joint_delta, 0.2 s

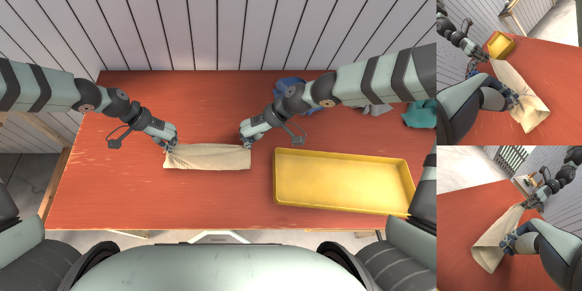R joints 123 27 27 111 1 -25 -92, 412 -90 964, -10 0 -99, 0 100 0, 0, tips 11 51 98, 18 36 103, 4 32 101, -11 38 102. L joints 125 34 20 111 1 -29 -101, 408 150 953, -10 0 -100, 1 100 0, 0, tips 12 -36 104, 19 -42 106, 3 -39 106, -11 -38 102. Torso joints 803. Base. Head 0 62. Camera 119 0 1517, 47 0 -88, 0 -100 0

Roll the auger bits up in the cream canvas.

R476487505452495468506500t507522483i496481488m500495497r500500500 L476488509457495472509501t507462473i496526484m502513492r500499500 B500500500 E501499
